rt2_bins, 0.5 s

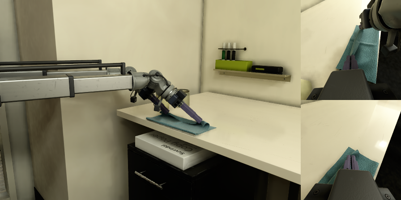R 920 -523 772, 41 -65 -64, -85 -53 0, 2. L 912 -345 772, 31 -70 -64, -91 -41 0, 2. Camera 149 -1140 1068, 63 74 -22, 76 -65 0

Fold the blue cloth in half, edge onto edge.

0 128 128 128 129 129 128 212 128 128 128 128 128 128 213
